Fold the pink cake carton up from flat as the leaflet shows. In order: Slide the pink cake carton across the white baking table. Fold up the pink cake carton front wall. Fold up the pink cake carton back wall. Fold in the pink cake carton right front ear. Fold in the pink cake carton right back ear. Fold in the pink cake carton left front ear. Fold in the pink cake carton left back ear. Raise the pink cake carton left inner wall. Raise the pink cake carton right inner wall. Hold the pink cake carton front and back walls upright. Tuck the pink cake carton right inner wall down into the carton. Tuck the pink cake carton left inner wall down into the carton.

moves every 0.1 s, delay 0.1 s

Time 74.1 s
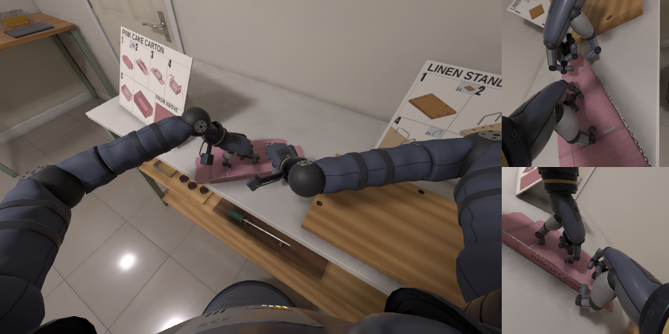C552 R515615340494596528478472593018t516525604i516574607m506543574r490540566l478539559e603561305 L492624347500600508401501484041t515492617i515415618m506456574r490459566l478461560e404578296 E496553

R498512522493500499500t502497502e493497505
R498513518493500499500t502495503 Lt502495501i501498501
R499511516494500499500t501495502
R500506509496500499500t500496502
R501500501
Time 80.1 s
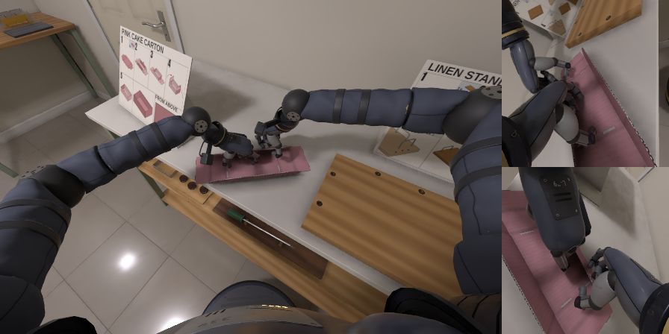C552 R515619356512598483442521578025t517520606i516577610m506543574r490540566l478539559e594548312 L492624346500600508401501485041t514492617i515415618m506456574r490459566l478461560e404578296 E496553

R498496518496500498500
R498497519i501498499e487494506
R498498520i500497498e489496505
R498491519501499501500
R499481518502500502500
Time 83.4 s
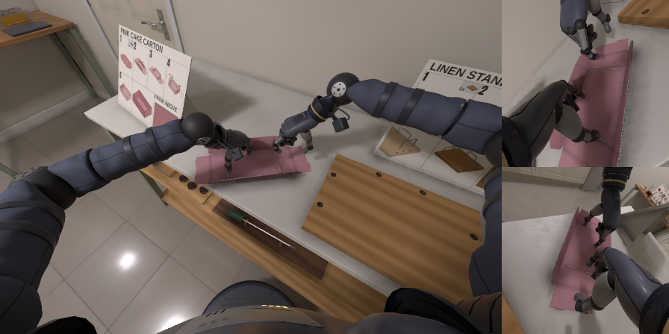C553 R533611348508600496400508504041t515508617i514586618m506543574r490540566l478539559e610553299 L490618346500600501437500423051t515498624i515408626m506456574r490459566l478461560e402578293 E496553

R514501485501481502500 L500500500500481500500
R514500485500481503500 L500500500500482500500
R515501486500482503500 L500501500500482500500
R514501487500482503500e505500495 L500501501500482500500e511502505
R513501487500482502500e504499496 L500500500500482501500
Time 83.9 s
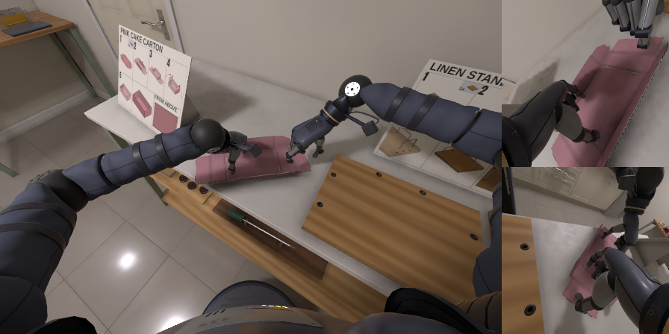C553 R541611340503600500405503470041t515508617i514586618m506543574r490540566l478539559e614555294 L490619346500600500467501406051t515499624i515408626m506456574r490459566l478461560e406581294 E496553

R511500489500486502500e503499497 L499500500500482501500
R508500492500490501500 L499500500500482500500
R504500496500495501500 L500500501500482500500
L500500501500482500500
L500500500500486500500
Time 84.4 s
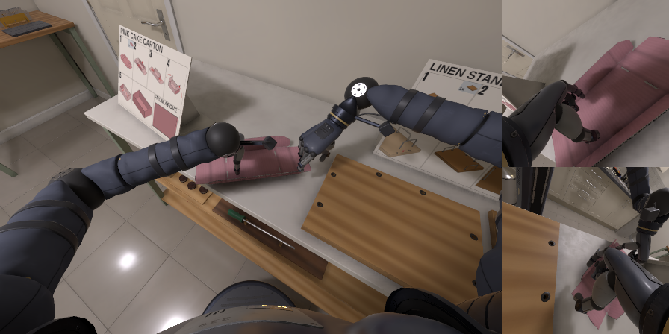C553 R545611335500600501414500449041t515508617i514586618m506543574r490540566l478539559e616555293 L490619346500600500500500400051t515499624i515408626m506456574r490459566l478461560e413583296 E496553

L500501499500491501500
L499501499500495501500
hold
L500500500
hold
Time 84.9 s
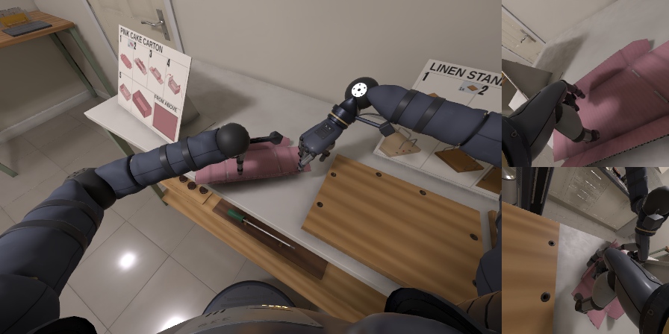C553 R545611335500600500414500449041t515508617i514586618m506543574r490540566l478539559e616555293 L490619346500600500516501401051t515499624i515408626m506456574r490459566l478461560e417585297 E496553

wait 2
R500500499
R499499497
R499498497
R500498498
L500500500
hold
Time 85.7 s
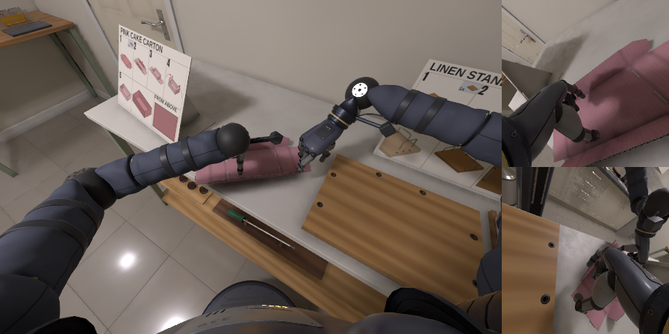C553 R545611334500600500414500449041t515508617i514586618m506543574r490540566l478539559e617555292 L490619346500600500516501401051t515499624i515408626m506456574r490459566l478461560e417585297 E496553

hold
R500505499500500499500 L501505500499501500500
R500510499 L501510500499502499500
R500513499499501500500 L501514500
R500513500 L500514501
R500512501500500500500 L500513500
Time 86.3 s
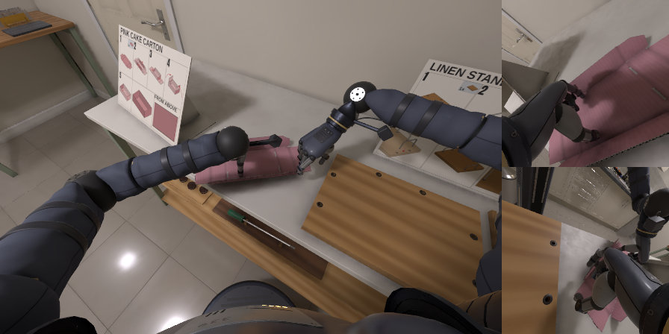C553 R545615334500600500414500450041t515508617i514586618m506543574r490540566l478539559e616557293 L490622346501600500514500401051t515499624i514409626m506456574r490459566l478461560e417586296 E496553

R500512503500500500500 L499515500i501498500
R499509506500505500500 L499516500t500500501
R500504509500510500500 Lt501500501
R501501510500512500500 Li502498499
R500500510500513500500
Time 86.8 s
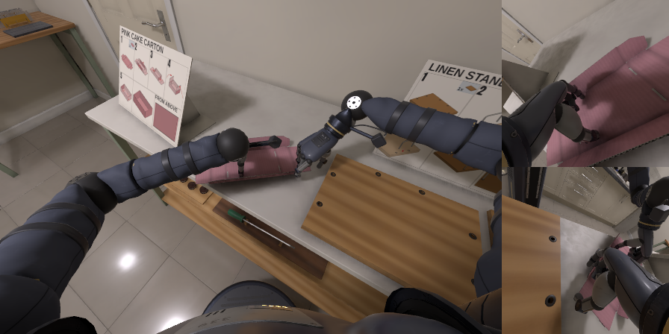C552 R545619336501600500410500456041t515508617i514586618m506543574r490540566l478539559e616559293 L491622347501600501514501401051t514499624i514409626m506456574r490459566l478461560e417587297 E496553

R499501511500514500500 Li502497500
R498501513500515500500i500499500 Li502497500
R497501513500516500500e503497497
R496501514500516500500e501494500 L499516499i503497500
R488501517500513500500e495498506 Li503496501
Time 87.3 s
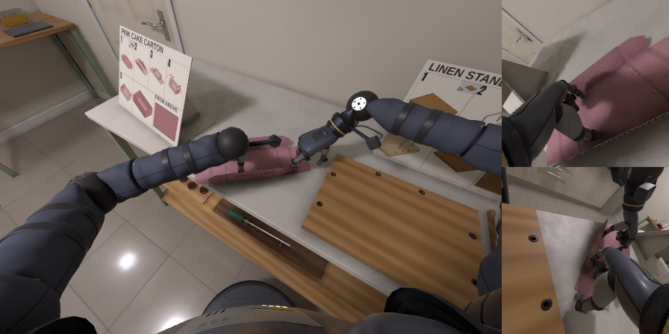C552 R545619341501600500402501481041t515508617i515585618m506543574r490540566l478539559e618558291 L490623347501600500515500401051t515499624i514409625m506456574r490459566l478461560e417587297 E496553

R478501519500508500500i500500499e487501514
R471501516500501500500
R468501510500495500500 Lt501501500
R471502501500493500500i500501500
R476502494500494500500
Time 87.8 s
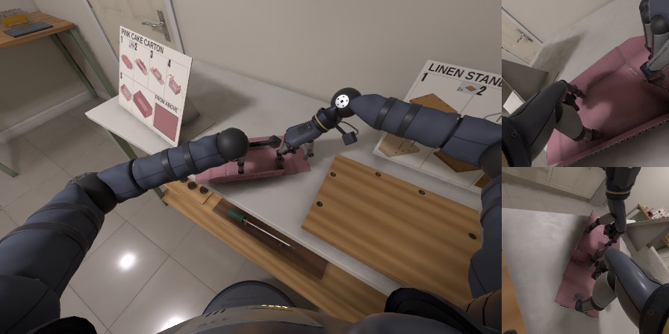C552 R531619348501600500401501489041t515508617i515584617m506543574r490540566l478539559e609559300 L490623347501600501515501401051t515498624i515408626m506456574r490459566l478461560e417587297 E496553

R483502487 Li502496499
R488502484
R494504483e506496496
R498504486 Li502496500
R503501500
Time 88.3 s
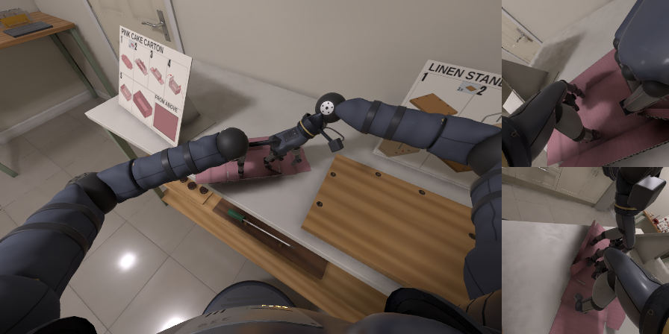C552 R524619340501600500401501485041t515508617i515585617m506543574r490540566l478539559e609558300 L490622347501600500515500401052t515499624i515408625m506456574r490459566l478461560e417587297 E496553

R508498515
R518498524 Li501497500
R528500525
R532501518
R530498511
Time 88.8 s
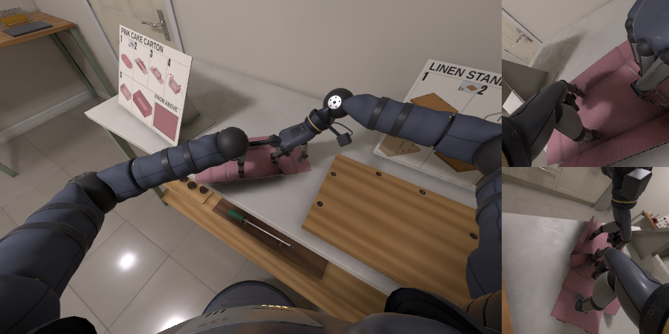C552 R531618346501600500401501485041t515508617i515585617m506543574r490540566l478539559e610558299 L491622347502600500514500401052t515499624i516407625m506456574r490459566l478461560e417587297 E496553

R525486516 Li501498500
R517476527e496488505
R507482539e482491517
R498494547e468498527 Li501499500
R494501550e460500530 Li500499500
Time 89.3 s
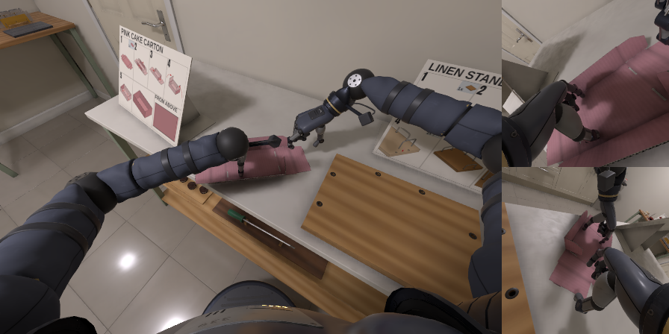C552 R542611360500600500401500485041t515508617i515585617m506543574r490540566l478539559e605556304 L490622347501600500514500401052t515498624i515406625m506456574r490459566l478461560e417587297 E496553

R494504548
R496517536 Li500499500
R497529521500501500500
R500523502500504500500 Lt502500501
R503510485500507499500 Li500500499
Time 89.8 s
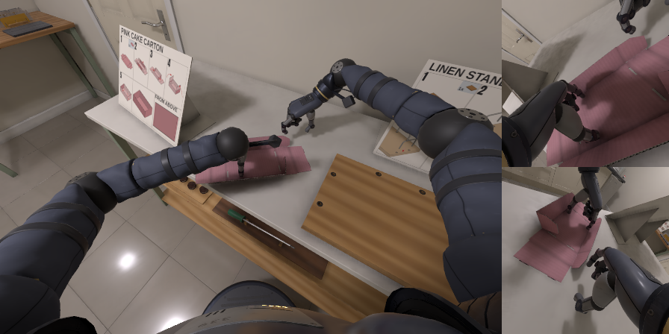C552 R540618377500600499401500487041t515508617i515585617m506543574r490540566l478539559e591560311 L491622347502600501514500401053t514499624i515407625m506456574r490459566l478461560e417587297 E496553

R504502473501509499500
R501502467500509500500i500500501e538495477 Li500501500
R493502468500504501500 Lt501494500i500506501m500501499r500500499l501500499
R483501473499498501500 Lt501492500i501509501m500500497r500500497l501500497
R475501483499493500500i501500500 Lt501493500i501508501m500500497
